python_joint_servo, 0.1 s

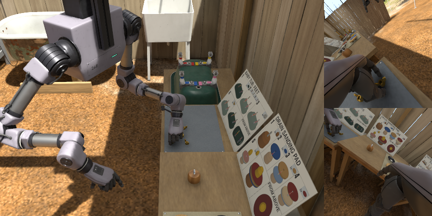R joints -31 44 132 40 -55 -5, 332 -321 168, 0 0 -100, 85 53 0, 71, tips 15 -12 123, 26 105 125, 5 44 74, -11 40 66, -27 38 59. L joints -16 1 107 34 -76 -67, 319 178 15, 0 0 -100, -44 90 0, 18, tips 15 -23 125, 22 -69 125, 5 -44 74, -11 -40 66, -27 -38 59. Torso joints 589. Base. Camera 953 -781 1111, -47 64 -60, 82 57 -3
right.servo_j([-0.536, 0.776, 2.309, 0.697, -0.961, -0.085])
right.gripper.move(0.071)
right.move_thumb(0.015, -0.012, 0.123)
right.move_index(0.026, 0.105, 0.125)
right.move_middle(0.005, 0.044, 0.074)
right.move_ring(-0.011, 0.040, 0.066)
right.move_little(-0.027, 0.038, 0.059)
left.servo_j([-0.277, 0.011, 1.874, 0.602, -1.322, -1.177])
left.gripper.move(0.018)
left.move_thumb(0.015, -0.023, 0.125)
left.move_index(0.022, -0.069, 0.125)
left.move_middle(0.005, -0.044, 0.074)
left.move_ring(-0.011, -0.040, 0.066)
left.move_little(-0.027, -0.038, 0.059)
torso.move(0.589)
base.move(0.000, 0.000, 0.000)

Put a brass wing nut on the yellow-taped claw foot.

right.servo_j([-0.537, 0.777, 2.309, 0.697, -0.961, -0.085])
right.gripper.move(0.072)
right.move_thumb(0.015, -0.012, 0.124)
left.servo_j([-0.277, 0.010, 1.874, 0.601, -1.321, -1.177])
left.gripper.move(0.015)
left.move_thumb(0.015, -0.028, 0.125)
left.move_index(0.022, -0.068, 0.126)
left.move_middle(0.005, -0.043, 0.074)
left.move_little(-0.027, -0.038, 0.060)
